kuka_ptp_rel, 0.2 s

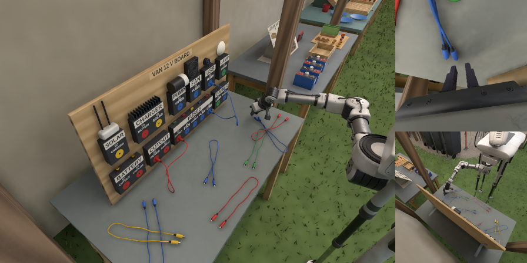R joints 78 89 -97 90 67 -62 49, 800 -358 41, 43 -24 -87, 49 87 0, 20. Torso joints 663. Base. Camera 382 732 946, 45 -58 -68, -80 -60 -1

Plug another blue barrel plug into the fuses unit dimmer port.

PTP_REL {A1 -0.88, A2 -1.45, A3 -1.01, A4 -1.65, A5 -1.25, A6 1.20, A7 -0.10}
SET_torso({t1 4.1})
